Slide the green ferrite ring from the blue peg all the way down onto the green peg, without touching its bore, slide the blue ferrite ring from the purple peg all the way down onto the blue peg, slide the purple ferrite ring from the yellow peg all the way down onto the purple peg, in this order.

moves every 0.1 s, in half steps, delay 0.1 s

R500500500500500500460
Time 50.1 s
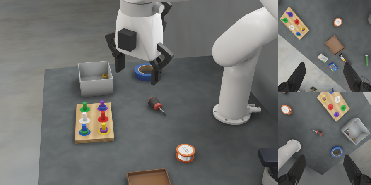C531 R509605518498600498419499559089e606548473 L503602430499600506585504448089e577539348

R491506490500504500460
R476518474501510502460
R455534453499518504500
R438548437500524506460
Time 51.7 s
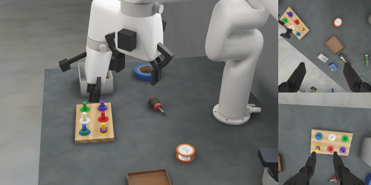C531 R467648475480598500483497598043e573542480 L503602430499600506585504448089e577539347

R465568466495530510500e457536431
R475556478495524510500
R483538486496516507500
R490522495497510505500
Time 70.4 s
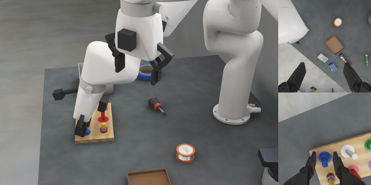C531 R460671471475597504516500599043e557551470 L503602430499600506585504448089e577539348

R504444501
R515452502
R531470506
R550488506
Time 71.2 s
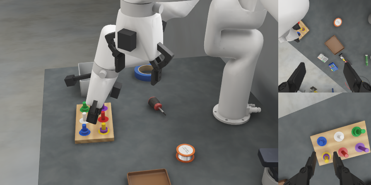C531 R472660472474596504515500599043e571542481 L503602430499600506585504448089e577539348

R516508504
R504502501
hold
hold
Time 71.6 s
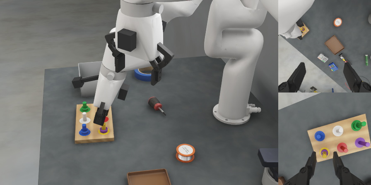C531 R475662473474596504515500599043e571542483 L503602430499600506585504448089e577539348

hold
R500512500
R500524500
R502536499
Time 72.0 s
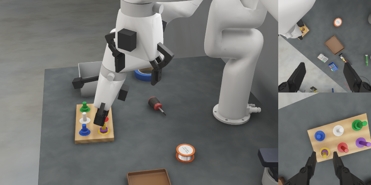C531 R475663473474597504515500599043e571542483 L503602430499600506585504448089e577539348

R500538500
R500536500
R500526500500498500474
R500516500
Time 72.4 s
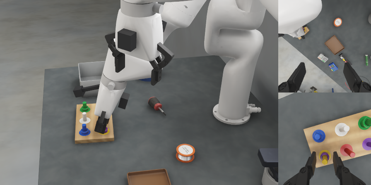C531 R475670473475597504515500599043e566545477 L503602430499600506585504448089e577539348

hold
hold
hold
hold
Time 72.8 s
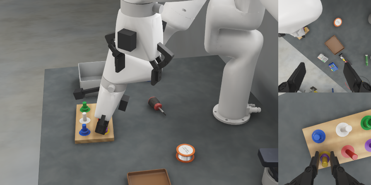C531 R475671473474597504514500599024e565545477 L503602430499600506585504448089e577539348

R500500500
hold
hold
R500500500500500500490
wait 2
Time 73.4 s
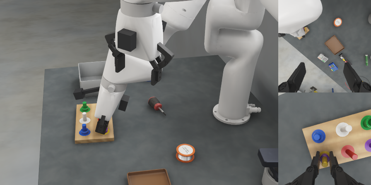C531 R475671473474597504514500599024e565545477 L503602430499600506585504448089e577539348

R500496500
R500492500
R500486500
R501480502
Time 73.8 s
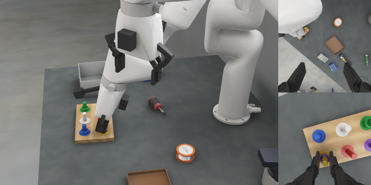C531 R475670473474597504514500599024e566545477 L503602430499600506585504448089e577539348

R500474500
R500472500
R500470500
R499466504500502500500
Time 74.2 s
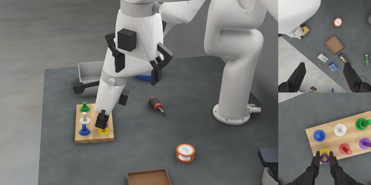C531 R475665473474597504514500599024e570543481 L503602430499600506585504448089e577539348

R496468522500506500500
R493470546500512500500
R490480578499520498500
R487488600500526500500e495494526
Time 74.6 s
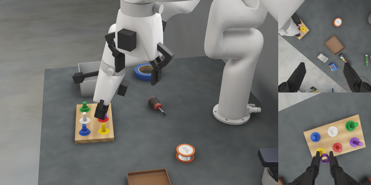C531 R474659481474597506521500598024e572541486 L503602430499600506585504448089e577539348

R487500606500528500500
R488508601500526500500
R491514582500522500500
R491514561500516500500
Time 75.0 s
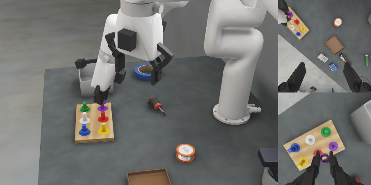C531 R472660500476597509538500592024e569541488 L503602430499600506585504448089e577539347

R494512535
R495508520502504499500
hold
R499502502501502502500
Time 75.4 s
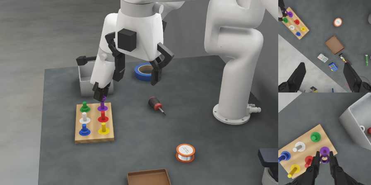C531 R472662505477597511542500591024e567542487 L503602430499600506585504448089e577539348

hold
hold
hold
R499504498
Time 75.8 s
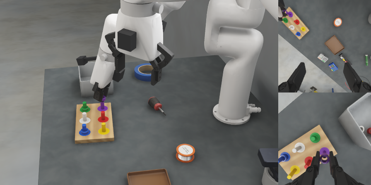C531 R472662505476596511542500591024e566542487 L503602430499600506585504448089e577539348

R500508500
R500514500
R500516500
R499522498
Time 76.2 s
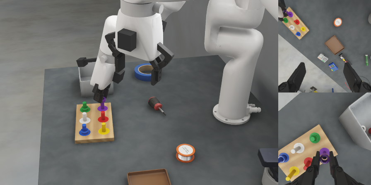C531 R472664505476597511542500591024e565543485 L503602430499600506585504448089e577539348

R500524500
R501526502
R500524500
R500520500
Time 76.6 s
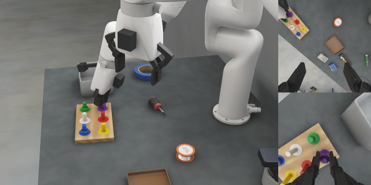C531 R472669505476597511542500591024e561544483 L503602430499600506585504448089e577539348

R500516500500500500519
hold
R500504500
hold
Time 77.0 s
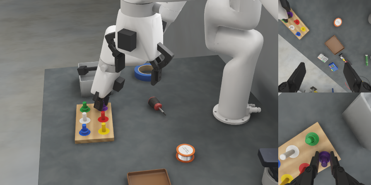C531 R471671505476597511542500591035e559545483 L503602430499600506585504448089e577539348

hold
hold
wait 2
R500488500
R500472500
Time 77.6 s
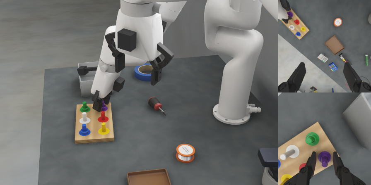C531 R472671505476597511542500591043e559545483 L503602430499600506585504448089e577539348

R498446501
R499428498500500500517
R502420499
R506426498e559484518
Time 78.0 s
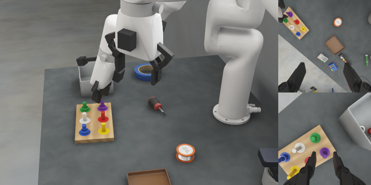C531 R471660505476596511542500591043e566542486 L503602430499600506585504448089e577539348

R508430500501500498535e556494486
R509424495
R509422495499500498500
R508438493
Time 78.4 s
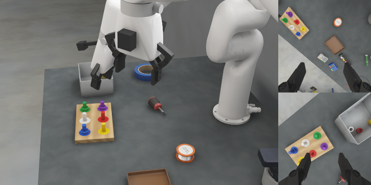C531 R473646505476596512542500591073e578540485 L503602430499600506585504448089e577539348

R505458494
R503480497
hold
hold
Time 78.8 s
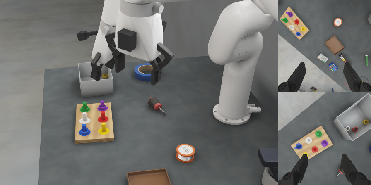C531 R474639504477597511542500591080e584541480 L503602430499600506585504448089e577539348

hold
hold
R500500500
hold
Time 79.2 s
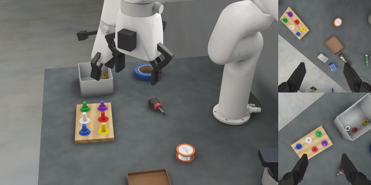C531 R474639504477597511542500591080e584541480 L503602430499600506585504448089e577539348

hold
hold
hold
hold
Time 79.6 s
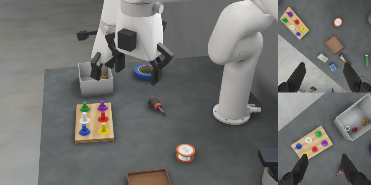C531 R474639504477597511542500591080e584541480 L503602430499600506585504448089e577539348

done
